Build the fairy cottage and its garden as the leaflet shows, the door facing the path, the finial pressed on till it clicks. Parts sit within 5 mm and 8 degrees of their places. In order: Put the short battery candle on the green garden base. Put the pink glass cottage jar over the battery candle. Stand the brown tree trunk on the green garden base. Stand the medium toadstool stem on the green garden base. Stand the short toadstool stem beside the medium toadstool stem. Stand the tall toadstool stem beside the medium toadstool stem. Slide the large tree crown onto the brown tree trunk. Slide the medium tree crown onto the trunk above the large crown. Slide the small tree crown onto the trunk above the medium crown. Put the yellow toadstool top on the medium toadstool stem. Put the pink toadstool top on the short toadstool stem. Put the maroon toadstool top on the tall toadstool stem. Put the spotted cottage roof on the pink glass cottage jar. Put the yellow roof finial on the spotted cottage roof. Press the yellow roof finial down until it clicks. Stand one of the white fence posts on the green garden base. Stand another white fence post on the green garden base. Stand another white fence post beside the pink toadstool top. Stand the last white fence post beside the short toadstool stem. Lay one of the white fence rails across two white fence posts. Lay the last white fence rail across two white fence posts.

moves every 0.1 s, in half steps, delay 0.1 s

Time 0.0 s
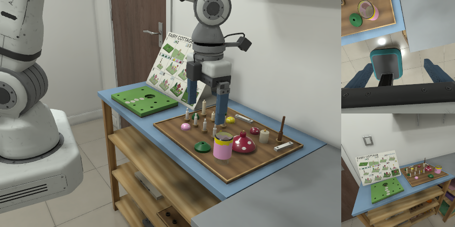C526 R518571403499600500544500410110e440461406

hold
B503500503
B512500511
B524501523
R504502505 B535501536
B541501545
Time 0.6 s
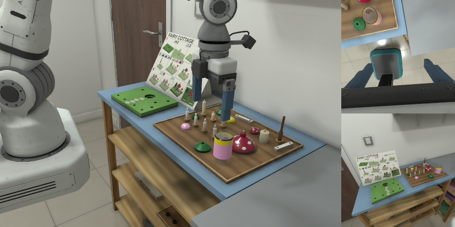C526 R523571409500600500546500411110e444461409

B544502551
B542502551
R499500502 B536503547
B525503536
B512504520
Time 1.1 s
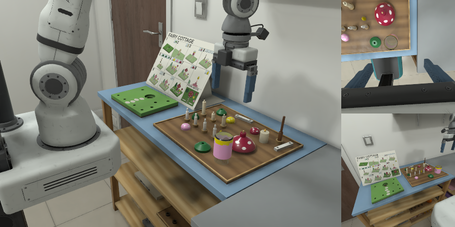C526 R539571435499600500558500418110e461461424

hold
R498498495
hold
hold
hold
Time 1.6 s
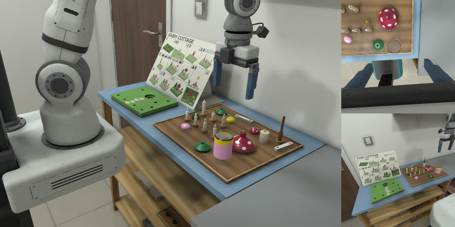C526 R540571437499600500559500419110e463461426

hold
hold
R511510510500506500500 B500500500
R524522519500512500500
R543542535500522500500
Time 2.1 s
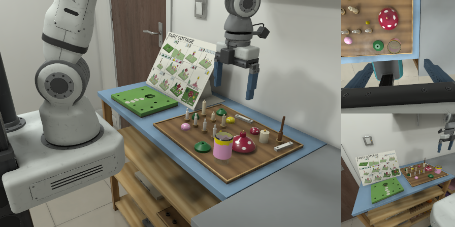C526 R541572438500600500557500418110e464461426

R557556547500530500500
R566564556500536500500
R571568559500538500500
R572570562501538498500
R572570562501538498500
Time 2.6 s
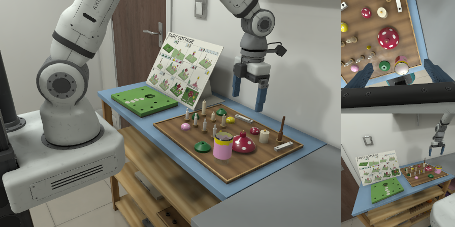C526 R556586450499600499532500405110e482470433

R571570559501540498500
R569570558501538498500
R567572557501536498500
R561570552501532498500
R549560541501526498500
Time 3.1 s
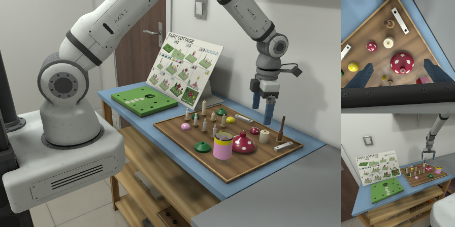C526 R573604465499600499500499400110e501487443

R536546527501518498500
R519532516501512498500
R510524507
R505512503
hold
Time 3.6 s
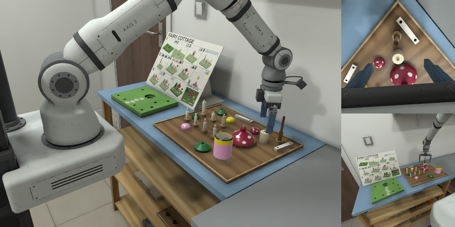C526 R580614470500600500488499401110e510498447

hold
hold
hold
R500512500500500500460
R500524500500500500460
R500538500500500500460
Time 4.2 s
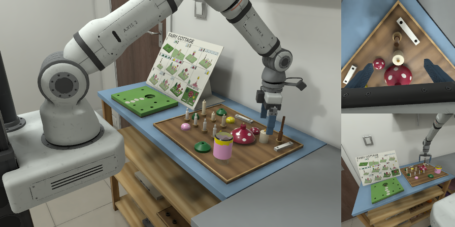C526 R580617470500600500488500401109e511500448

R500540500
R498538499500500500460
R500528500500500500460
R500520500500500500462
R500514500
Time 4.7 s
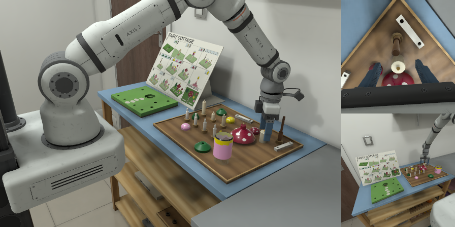C526 R580625470500600500488500401069e513504449

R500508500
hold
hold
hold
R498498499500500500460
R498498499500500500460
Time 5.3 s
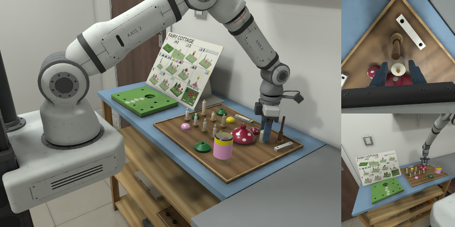C526 R580626470500600500488500401044e514505449

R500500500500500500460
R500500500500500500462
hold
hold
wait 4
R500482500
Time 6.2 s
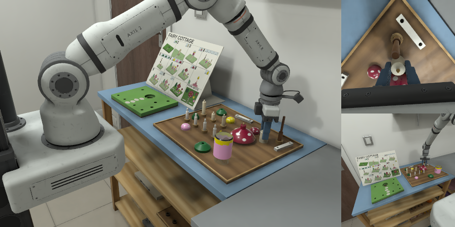C526 R580626470500600500488500401028e514505449

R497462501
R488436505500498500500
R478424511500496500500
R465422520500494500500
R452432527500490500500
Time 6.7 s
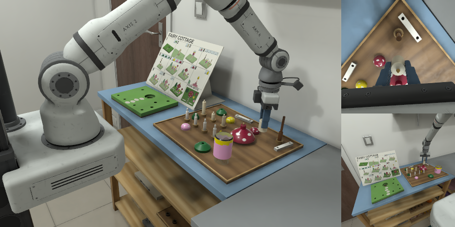C526 R577613472500600500490500401028e509498448

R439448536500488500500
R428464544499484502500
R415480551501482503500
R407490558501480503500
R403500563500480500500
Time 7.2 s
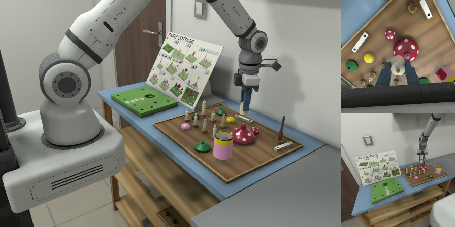C526 R557603484500600500504500400028e494484453

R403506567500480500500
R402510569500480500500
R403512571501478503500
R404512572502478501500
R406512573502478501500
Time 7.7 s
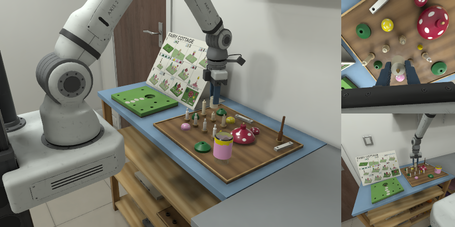C526 R536605499500600499521499402028e485480460

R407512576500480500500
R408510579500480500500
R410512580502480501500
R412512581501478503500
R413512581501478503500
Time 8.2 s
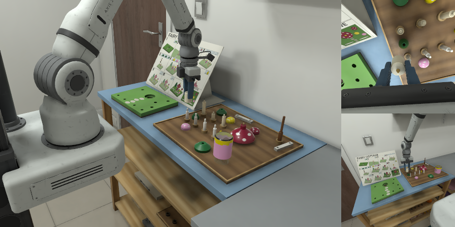C526 R513608518500600500538500407028e474479471

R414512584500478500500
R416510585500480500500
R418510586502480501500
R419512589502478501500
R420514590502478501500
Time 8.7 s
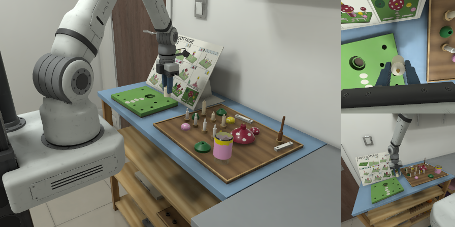C526 R492611540500600500554500416028e464483483

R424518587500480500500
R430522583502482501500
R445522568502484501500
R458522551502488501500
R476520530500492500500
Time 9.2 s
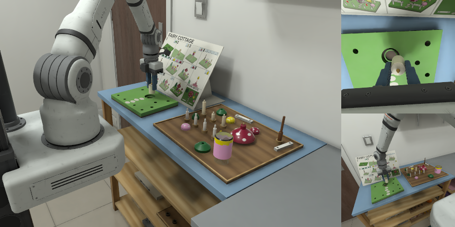C526 R475616559500600499567500426028e455492495

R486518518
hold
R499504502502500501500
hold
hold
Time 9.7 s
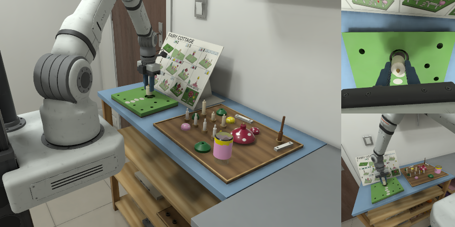C526 R472619563500600500569500428028e454495499

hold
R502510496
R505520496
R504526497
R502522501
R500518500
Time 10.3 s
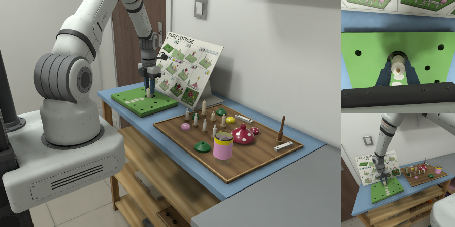C526 R473623562500600500569500427028e455497500

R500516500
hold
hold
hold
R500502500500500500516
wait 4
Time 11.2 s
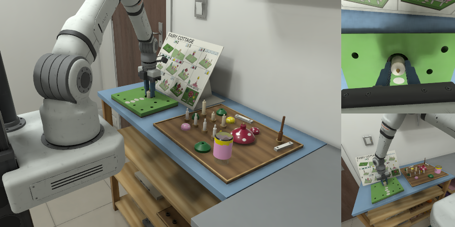C526 R473626562500600500569500428028e455499501

hold
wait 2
R500498500
hold
hold
R500482500500500500526
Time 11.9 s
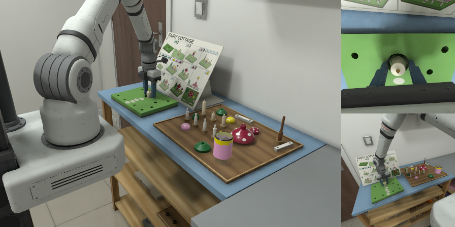C526 R473626562500600500569500428044e455499501

R501464498
R505448491500502500500
R511446479500504500500
R526450453500512500500
R539460423500518500500
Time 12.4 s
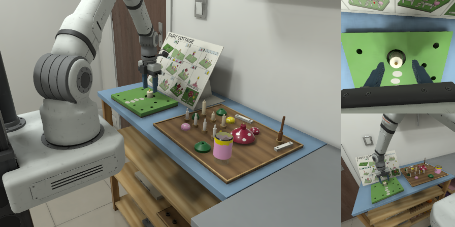C526 R474617561500600500568500427064e454493497

R552472403500522500500
R555478398500524500500
R556484396497526501500
R556486396497526501500
R557488394498526499500
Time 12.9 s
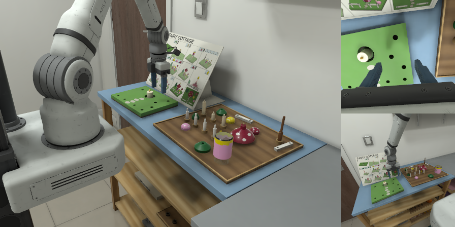C526 R486610538499600500553501415070e460481483

R557488394498526499500
R557488394498524499500
R557490397500524500500
R557490397500526500500
R557488394498526499500
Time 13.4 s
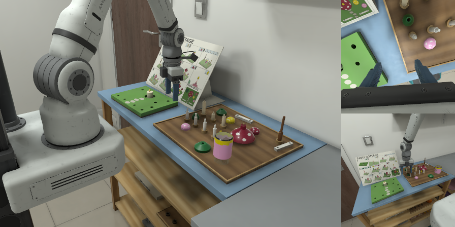C526 R500607512499600500534500406070e467474468

R557488394498526499500
R557488394498524499500
R558488395498524499500
R557490394498524499500
R556490396498526499500
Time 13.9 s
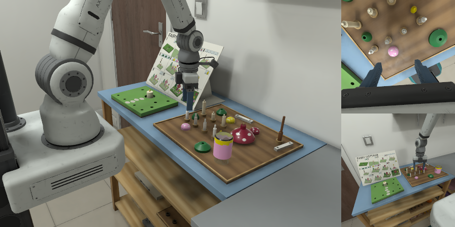C526 R514604486499600500512500401070e472469453

R557488394498526499500
R558490395498526499500
R558492395498526499500
R556496399498524499500
R552498403498522499500
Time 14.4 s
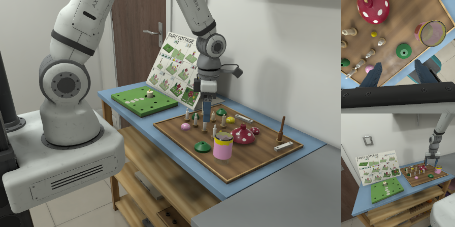C526 R528602460499600500490500401070e477468440

R544504419498520499500
R534510439500514500500
R523514464500508500500
R515514480498506499500
R504510493
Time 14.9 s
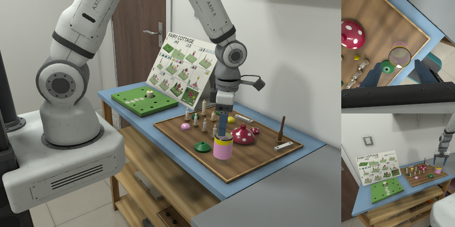C526 R538603441499600501475500403070e483470431

hold
R500500500
hold
hold
R500512500
R500528500
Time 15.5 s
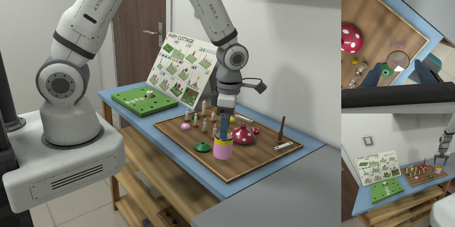C526 R538605441500600500474500404070e484471431

R500544500
R500550500
R500544500
R500534500
R500524500
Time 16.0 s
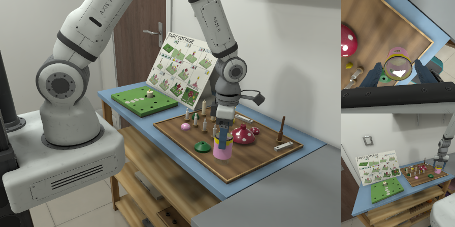C526 R538614441500600500474499404070e491476433

R500516500
R500508500
hold
hold
R500500500500500500460
R500500500500500500460
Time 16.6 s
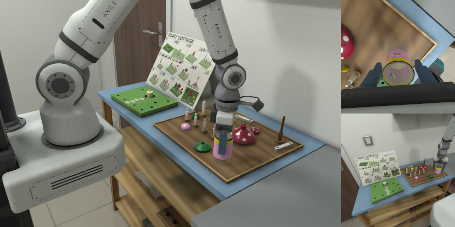C526 R538618441500600500474500404070e494478433

R500500500500500500460
R498498499500500500460
R498500499500500500460
R500500500500500500490
R500500500500500500490
R500500500500500500490
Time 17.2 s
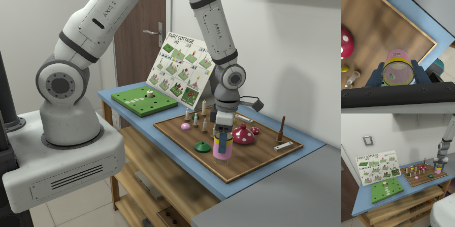C526 R538618441500600500474500404055e494478433

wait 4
R498482504500496500500
R494466508500492500500
R482454522500482500500
R467454537500472500500
R458462551500464500500
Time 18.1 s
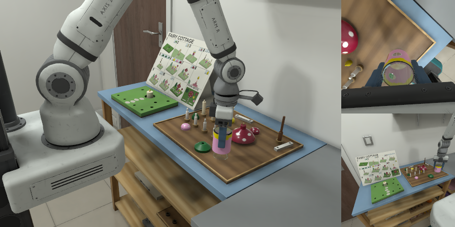C526 R537613442500600500479500402055e489475433

R457472554500460500500
R456480556500458500500
R457484557500458500500
R457486557502460501500
R457488557502460501500
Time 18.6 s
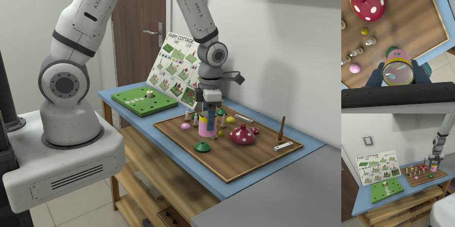C526 R526606456500600499513499401055e479469439

R457490557500458500500
R458492560500458500500
R458492560500458500500
R461494559502458501500
R461492559502458501500
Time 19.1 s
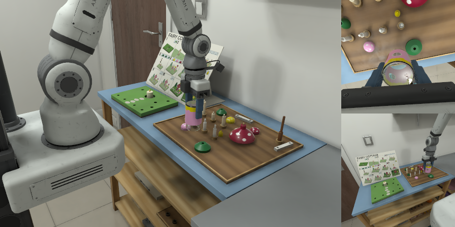C526 R516604470501600499547499412055e472467445

R463492560500460500500
R462492561500460500500
R462494561500458500500
R464494562502458501500
R465492560502458501500
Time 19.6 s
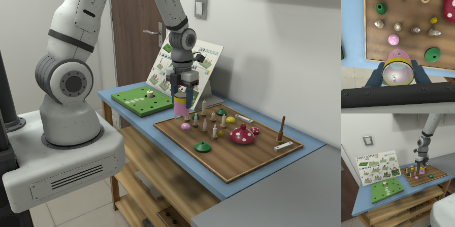C526 R506602485501600500576499435055e466466452

R466492561500460500500
R465492563500460500500
R465494563500458500500
R466494561502458501500
R468492562502458501500
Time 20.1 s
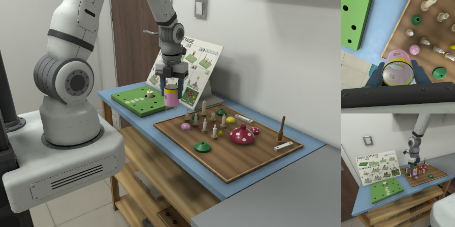C526 R498601501501600500594499466055e462467458

R469492565500458500500
R469492565500460500500
R469494565500460500500
R472492564502458501500
R472492564500458500500
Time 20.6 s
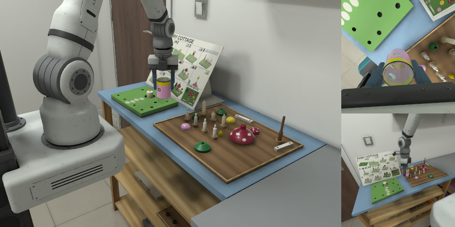C526 R490599517501600500600499501055e458469466

R472492564500458500500
R471494566500460500500
R473494567502460501500
R475494566502458501500
R475494566502458501500
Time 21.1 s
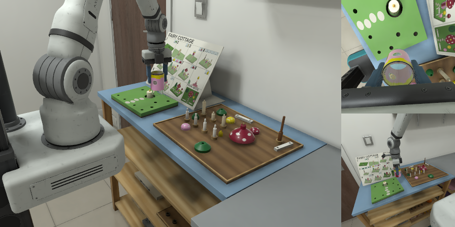C526 R483598533500600500593500536055e455473474

R475496566500458500500
R477500567500460500500
R477502567500458500500
R480506566500460500500
R479510563502462501500
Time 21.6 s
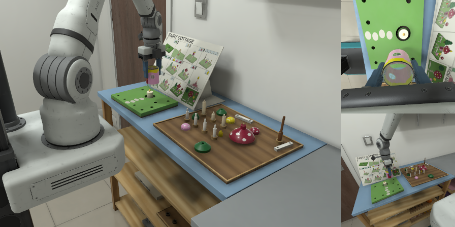C526 R477598550500600500574500567055e453479483

R482518552502468501500
R487522538502476501500
R495522522500486500500
R498520513500492500500
R500514504
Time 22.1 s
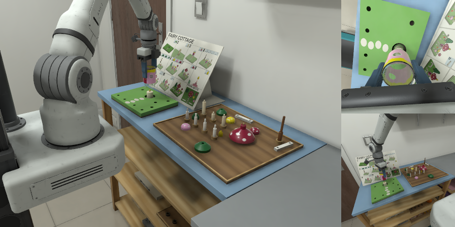C526 R473602562499600500555500583055e452486491

hold
hold
hold
hold
R498510499
R497524501
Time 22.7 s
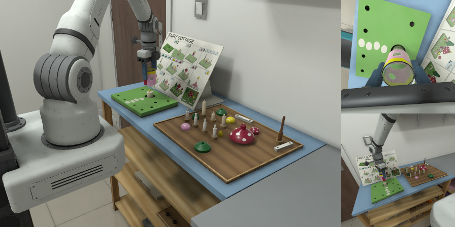C526 R473604562499600500554500584055e453487492

R497536501
R500538500
R501532498
R500522500
R500512500
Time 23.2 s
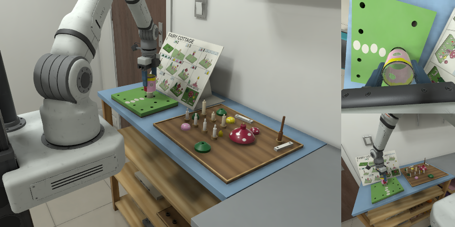C526 R473612562499600500554500584055e453491495

hold
hold
hold
R498504499
R498510499
R500516500
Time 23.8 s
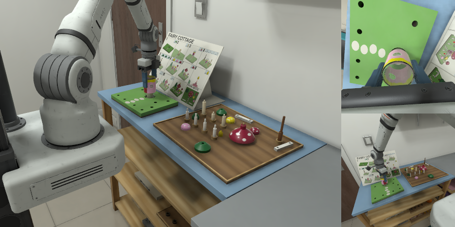C526 R473614562499600500554500584055e454492496

R500518500
R500518500
R498514499
R500508500
hold
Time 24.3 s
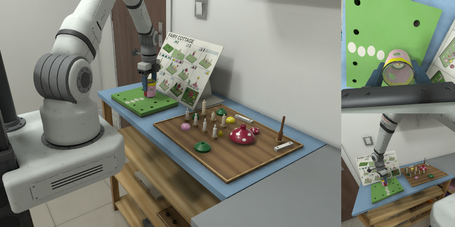C526 R473618562499600500554500584055e454495498

hold
R500502500500500500515
hold
hold
hold
hold
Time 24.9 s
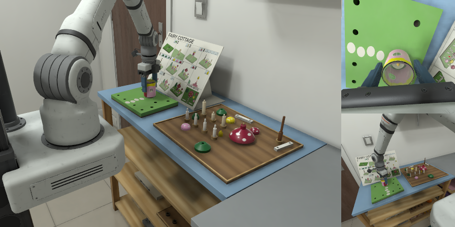C526 R473618562499600500554500584070e454495498

hold
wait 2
R500480500
R501460498
R504442497501502498500
R512438490500504500500
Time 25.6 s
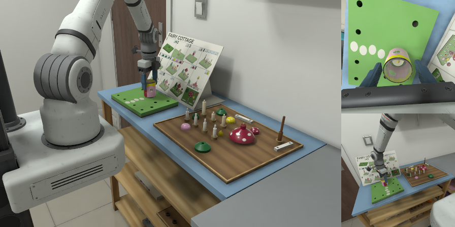C526 R473613562499600500554500584070e454493497

R536446474500512500500
R561458451500520500500
R583474435500526500500
R591480428500528500500
R596488423498530499500
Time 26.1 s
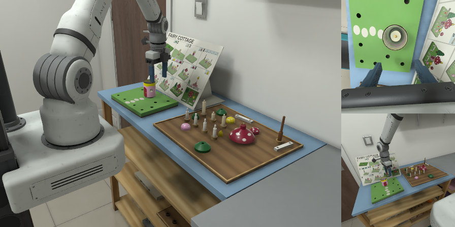C526 R486603552499600501566500575070e457484487

R596492423498530499500
R597494424500530500500
R597496424500530500500
R597494424498532499500
R596494423498532499500
